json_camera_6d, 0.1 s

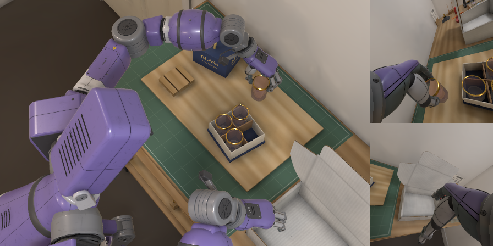R 158 229 1192, 3 47 88, 99 -15 4, 96, tips 15 -12 123, 21 106 124, 4 106 125, -13 107 122. L 231 -121 1569, 3 47 88, -93 -30 19, 44, tips 15 -18 124, 24 -77 125, 6 -78 125, -10 -41 57. Base. Camera 1463, -3 -47 -88
{"right": {"position": [0.158, 0.229, 1.192], "rotation": [-0.149, -0.869, 0.471, 0.988, -0.146, 0.043], "gripper": 0.096, "thumb": [0.015, -0.012, 0.123], "index": [0.021, 0.106, 0.124], "middle": [0.004, 0.106, 0.125], "ring": [-0.013, 0.107, 0.122]}, "left": {"position": [0.231, -0.121, 1.569], "rotation": [-0.358, 0.828, -0.430, -0.933, -0.303, 0.194], "gripper": 0.044, "thumb": [0.015, -0.018, 0.124], "index": [0.024, -0.077, 0.125], "middle": [0.006, -0.078, 0.125], "ring": [-0.010, -0.041, 0.057]}, "base": [0.000, 0.000, 0.000]}

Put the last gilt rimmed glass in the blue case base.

{"right": {"position": [0.158, 0.229, 1.192], "rotation": [-0.150, -0.869, 0.471, 0.988, -0.146, 0.043], "gripper": 0.096, "thumb": [0.015, -0.012, 0.123], "index": [0.021, 0.106, 0.124], "middle": [0.004, 0.106, 0.125], "ring": [-0.013, 0.107, 0.122]}, "left": {"position": [0.221, -0.109, 1.518], "rotation": [-0.334, 0.836, -0.435, -0.942, -0.281, 0.183], "gripper": 0.030, "thumb": [0.015, -0.029, 0.122], "index": [0.023, -0.071, 0.124], "middle": [0.006, -0.073, 0.124], "ring": [-0.010, -0.041, 0.056]}, "base": [0.000, 0.000, 0.000]}
